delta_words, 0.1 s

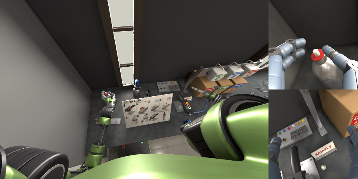R 586 669 433, 0 59 81, 95 25 -18, 126, tips 0 -75 146, 12 74 147, -12 74 147. L -254 692 419, -53 19 82, 77 52 38, 33, tips 0 27 145, 12 -23 146, -12 -24 146. Base. Camera 898, 0 84 55, 100 0 0

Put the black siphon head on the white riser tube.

R up 1 tipaway 0 L up 1 close 1t500499500i500499500m500500500 B500500500
